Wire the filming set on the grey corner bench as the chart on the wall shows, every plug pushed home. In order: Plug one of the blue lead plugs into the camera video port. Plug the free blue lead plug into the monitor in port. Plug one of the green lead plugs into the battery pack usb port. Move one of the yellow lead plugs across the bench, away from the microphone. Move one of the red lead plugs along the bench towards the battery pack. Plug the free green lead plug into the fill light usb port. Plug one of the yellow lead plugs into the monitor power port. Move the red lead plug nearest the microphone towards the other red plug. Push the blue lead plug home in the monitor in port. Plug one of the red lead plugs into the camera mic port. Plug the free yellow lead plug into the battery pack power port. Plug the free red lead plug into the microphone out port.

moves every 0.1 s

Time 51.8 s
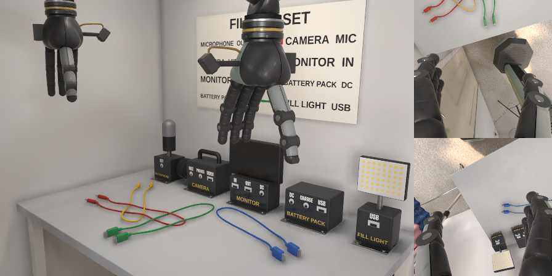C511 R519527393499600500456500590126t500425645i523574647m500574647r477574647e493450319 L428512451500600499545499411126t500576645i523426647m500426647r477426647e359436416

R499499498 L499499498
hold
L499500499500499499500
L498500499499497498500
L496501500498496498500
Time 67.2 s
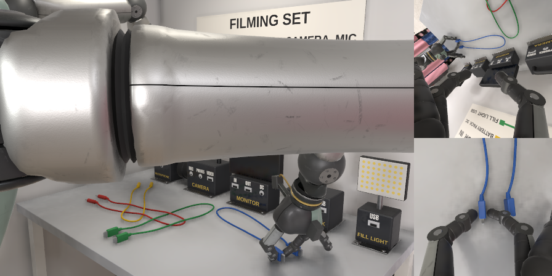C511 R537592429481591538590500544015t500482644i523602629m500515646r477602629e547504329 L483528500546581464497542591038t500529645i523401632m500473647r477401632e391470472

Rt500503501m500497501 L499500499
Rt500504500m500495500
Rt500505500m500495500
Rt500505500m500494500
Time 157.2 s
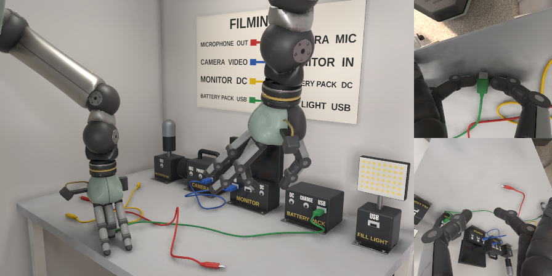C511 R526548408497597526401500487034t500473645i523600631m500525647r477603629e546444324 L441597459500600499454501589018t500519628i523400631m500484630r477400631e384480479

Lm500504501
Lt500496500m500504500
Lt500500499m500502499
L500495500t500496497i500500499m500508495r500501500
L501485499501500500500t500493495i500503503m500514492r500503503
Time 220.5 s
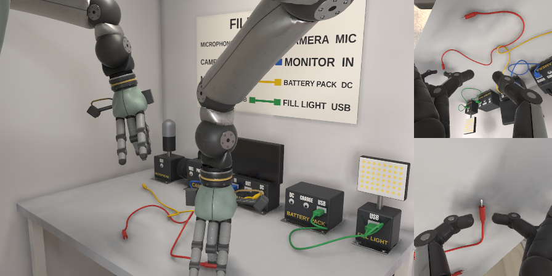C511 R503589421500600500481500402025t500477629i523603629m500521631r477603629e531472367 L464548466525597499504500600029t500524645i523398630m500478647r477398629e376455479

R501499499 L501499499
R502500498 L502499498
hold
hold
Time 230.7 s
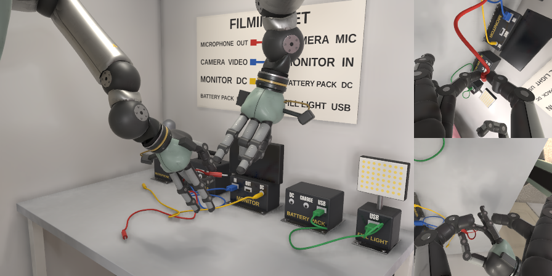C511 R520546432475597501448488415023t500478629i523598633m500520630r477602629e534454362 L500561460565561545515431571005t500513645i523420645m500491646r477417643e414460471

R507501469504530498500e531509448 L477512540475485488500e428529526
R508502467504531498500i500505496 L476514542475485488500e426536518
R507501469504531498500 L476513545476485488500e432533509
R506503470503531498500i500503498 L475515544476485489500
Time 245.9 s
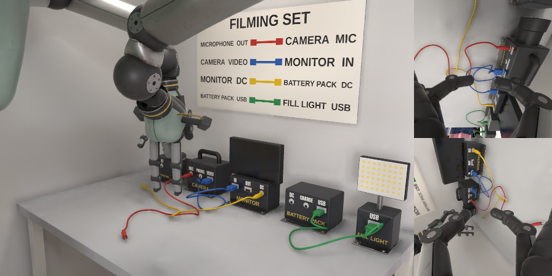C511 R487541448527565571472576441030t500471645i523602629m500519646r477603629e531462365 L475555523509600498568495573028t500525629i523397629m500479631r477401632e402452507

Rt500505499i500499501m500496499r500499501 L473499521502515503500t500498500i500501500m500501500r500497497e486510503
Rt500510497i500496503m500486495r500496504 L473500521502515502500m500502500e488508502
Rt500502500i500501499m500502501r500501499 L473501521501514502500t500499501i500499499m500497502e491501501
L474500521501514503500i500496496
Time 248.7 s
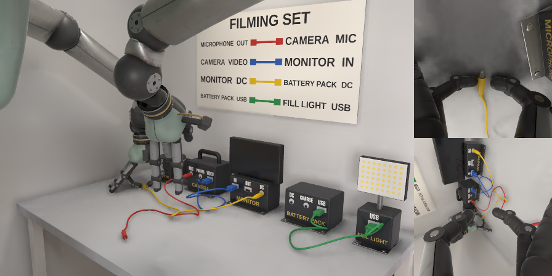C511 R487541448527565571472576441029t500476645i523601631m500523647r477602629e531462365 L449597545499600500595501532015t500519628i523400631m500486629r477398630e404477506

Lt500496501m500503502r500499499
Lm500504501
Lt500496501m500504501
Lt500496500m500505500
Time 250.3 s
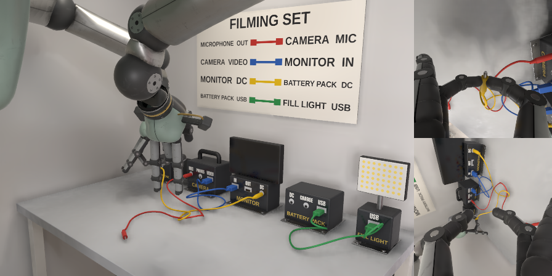C511 R487541448527565571472576441029t500476645i523601631m500523647r477602629e531462364 L462574521497600491594506534004t500514628i523415643m500492630r477411640e404464507

R499499499 L528490455491497503500
R498503505 L528490456491497503500
R497508513 L527490457491498504500
R495517526 L527491457491498504500
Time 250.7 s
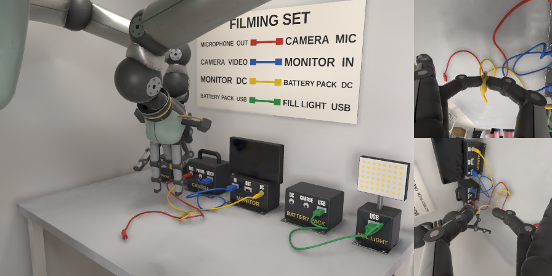C511 R487542450527565571472576441029t500476645i523601631m500523647r477602629e530464366 L474569501492597478591516537004t500514628i523416643m500492630r477411640e416465505

R494525538499500500500 L528491456491497503500e533498488
R499527538 L527490457492497503500e533495488
R504525532 L525490459492497503500e531498487
R504515516 L515494473
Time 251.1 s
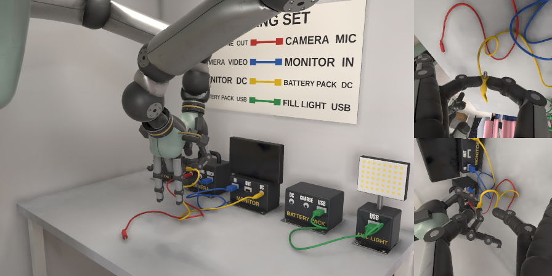C511 R487555467527566570472575440029t500476645i523601631m500523647r477603629e524469375 L487565481488592463588527538004t500514628i523416643m500492630r477411640e429464500

R501504504 L505497489498500501500
L499499498
hold
hold
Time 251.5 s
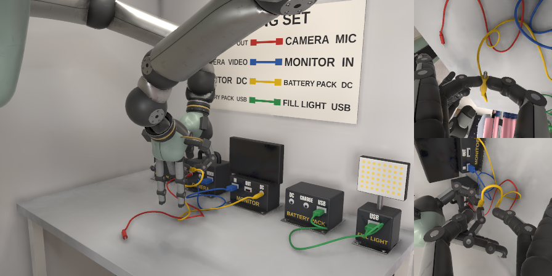C511 R487556469527566570472575440029t500476645i523601631m500523647r477603629e523470376 L489565478487591462588529538004t500514628i523416643m500492630r477411640e431464499

hold
hold
hold
R503504506503502500500t500501500i500502498m500498500
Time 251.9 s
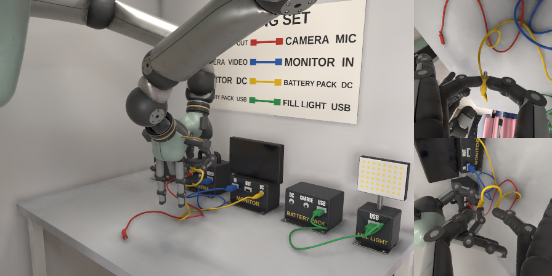C511 R487556469527566570472575440029t500476645i523601631m500523647r477603629e523470376 L489565478487591462588529538004t500514628i523416643m500492630r477411640e431464499

R506509513504504500500t500502500m500496499
R506510513503503500500t500506498i500500499m500490497r500497503
R505508510t500502500i500502498m500498500r500500499
R503504504t500503499m500496499r500499500
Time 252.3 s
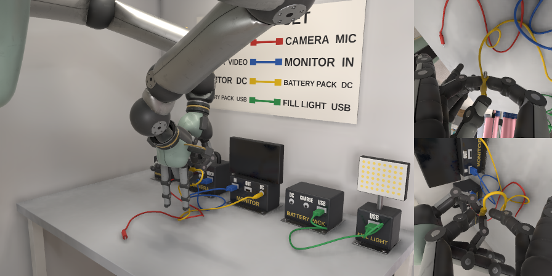C511 R490560474530563572470578444019t500479644i523598633m500516645r477602630e521473378 L489565478487591462588528538004t500514628i523416643m500492630r477411640e431464499

R500501500t500506499i500501499m500492498r500498502
R499499498t500499501i500504496m500501501r500503498
Rt500499501m500502502
Rt500501501m500504502
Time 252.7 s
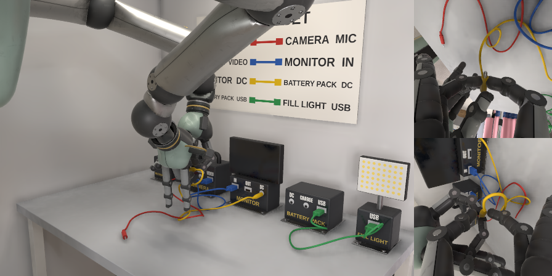C511 R490561475530563572470578444017t500480644i523598633m500515646r477600632e521473378 L489565478487591462588528538004t500514628i523416643m500492630r477411640e431464499

Rt500504501
hold
Rt500505500
Rt500506500
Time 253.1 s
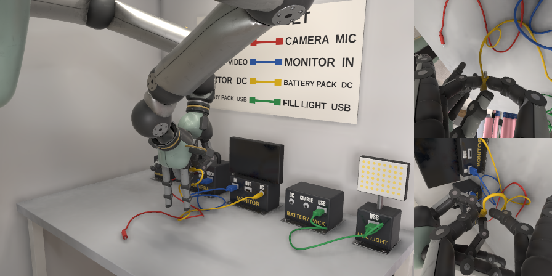C511 R490561475530563572470578444015t500484645i523598633m500517647r477601631e521473378 L489565478487591462588528538004t500514628i523416643m500492630r477411640e431464499

Rt500506500
Rt500505500
Rt500501499m500499499
Rt500504498i500504497m500493498r500501499
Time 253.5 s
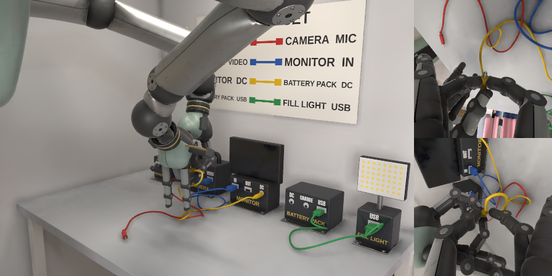C511 R490560475530563572470578444010t500488645i523598633m500517647r477601631e521473378 L489565478487591462588528538004t500513628i523416643m500492630r477411640e431464499

Rt500507496i500501499m500487495r500498501
Rt500511495i500497502m500483493r500495504
Ri500493505r500493505
Rt500511495i500494505r500495504
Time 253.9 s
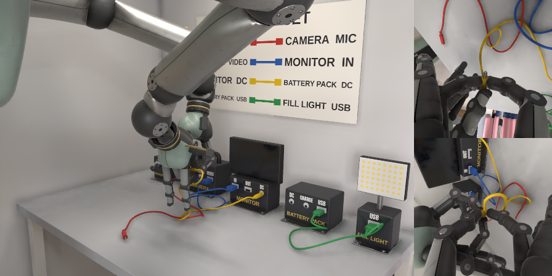C511 R490560475530563572470578444006t500489644i523597634m500513645r477595636e521473378 L489565478487591462588528538004t500513628i523416643m500492630r477411640e431464499

Ri500493505r500497502
Ri500493504r500499501
Ri500494504
Ri500494504r500498501
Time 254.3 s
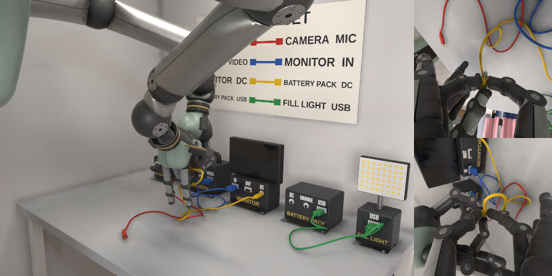C511 R490561475530563572470578444006t500489644i523588640m500513645r477590639e521473378 L489565478487591462588528538004t500513628i523416643m500492630r477411640e431464499

Ri500493504r500499501
Ri500496502r500499501
Rr500498501
Ri500498501r500499500
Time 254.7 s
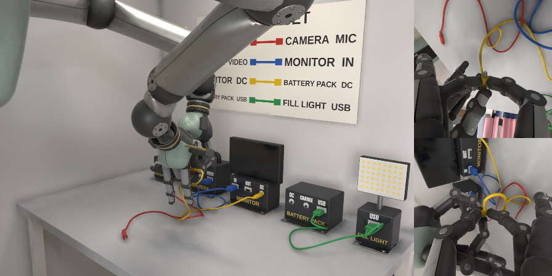C511 R490561475530563572470578444006t500489644i523583643m500513645r477588641e521473378 L489565478487591462588528538004t500513628i523416643m500492630r477411640e431464499

R499499498
hold
hold
Lt500495497i500498499m500509495
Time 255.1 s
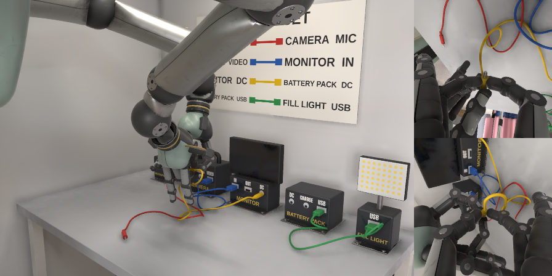C511 R490561475530563572470578444006t500489644i523581644m500513645r477583644e521473378 L489565478487591462588528538004t500513628i523416643m500492630r477411640e431464499

Lt500499500i500499500m500501500
Lt500501500m500499500
hold
Lt500501499i500501500m500500499
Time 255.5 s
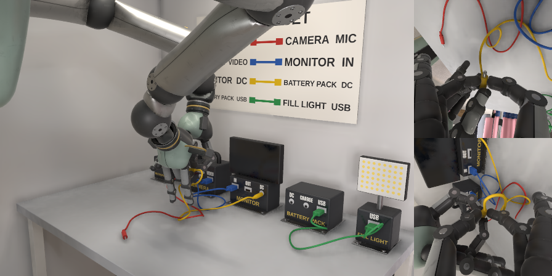C511 R490561475530563572470578444005t500490644i523581644m500513645r477583644e521473378 L489565478487591462588528538007t500515629i523415643m500490631r477411640e431464499

Lt500501499i500501501m500500499
Lt500505500i500498499m500495499r500498498
Lt500508500i500489493m500489499r500494495
Lt500506501m500490500r500495496
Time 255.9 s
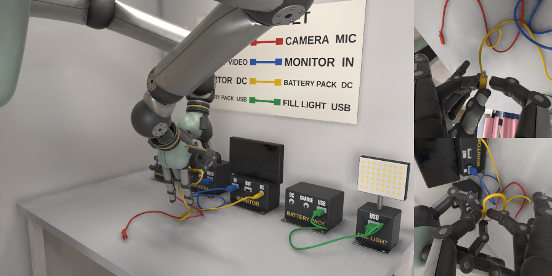C511 R490561475530563572470578444005t500490644i523581644m500513645r477583644e521473378 L489565478487591462588528538019t500520628i523410640m500483630r477411640e431464499

Lt500503501i500487490m500495501r500488490
Li500492493
Li500493494r500491493
Li500493494
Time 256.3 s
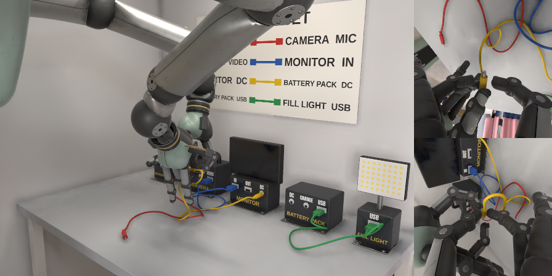C511 R490561475530563572470578444005t500490644i523581644m500513645r477583644e521473378 L489565478487591462588528538023t500521629i523403634m500480631r477404635e431464499

Lr500497497
L500495500i500496496r500496497
L501489502
R504500497501503504500 L502482505501498499500r500496497e500485499
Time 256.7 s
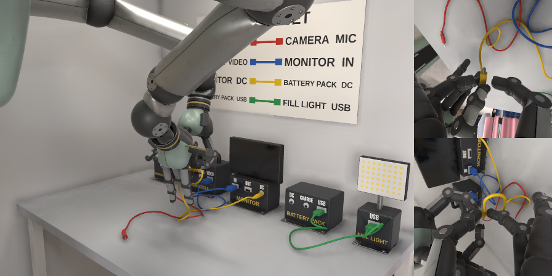C511 R490561475529563572469577445005t500490644i523581644m500513645r477583644e521473378 L490562479487591462588528538023t500521629i523398630m500481631r477402633e431463499

R513504493504510513500 L502477505501496499500r500496497e497481501
R522507490506515520500 L503475502502491498500r500496496
R526508489507517523500 L504481494505484497500
R526509490507518524500 L504488488507478496500r500496496
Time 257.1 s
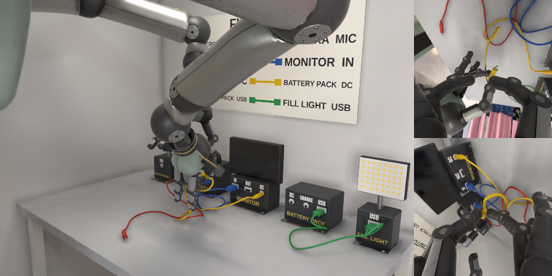C511 R498564472527565571441570459005t500490644i523581644m500513645r477583644e527479368 L491554480495593464583524551023t500521629i523398629m500481631r477401632e425457501

R526510490508519524500e513519470 L504490484507474495500r500498498
R525510489508519524500e511518470 L504492482507473494500
R525510489508518524500 L505492482508472493500
R526509489507517524500 L505492482508472494500
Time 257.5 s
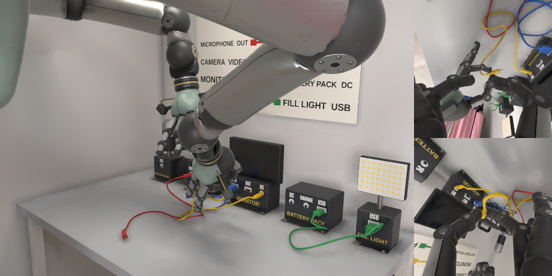C511 R510569467523566571409541491005t500490644i523581644m500513645r477583644e532487355 L494550473517597480552508585023t500521629i523398629m500481631r477402633e413459505

R527509489507518524500 L506492482507472494500r500497498
R526509490507518524500 L505494486505478495500
R526510489508518524500 L502496492503489497500r500496496
R526510490508518524500 Lr500497497
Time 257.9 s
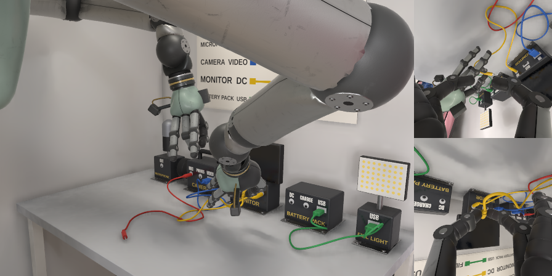C511 R522574463518566573402505520005t500490644i523581644m500513645r477583644e533496343 L496548469525596492530500595023t500521629i523398629m500481631r477400631e413459505

R525510490507518524500 L499499499500500500500
R525509490507517523500
R525510491507517522500e497513486 Lr500499499
R523511495506515518500
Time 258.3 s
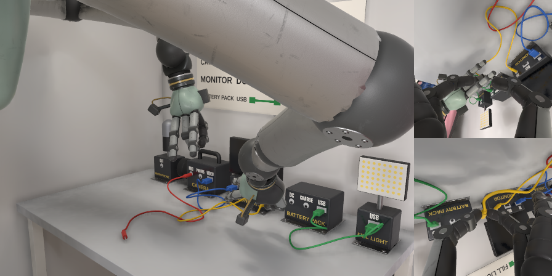C511 R532578459516565575413474541005t500490644i523581644m500513645r477583644e532503334 L496548469525596492530500595023t500521629i523398629m500481631r477398629e413459505

R522512501504511514500
R519513507503506509500
R517514512502503504500
R512512511
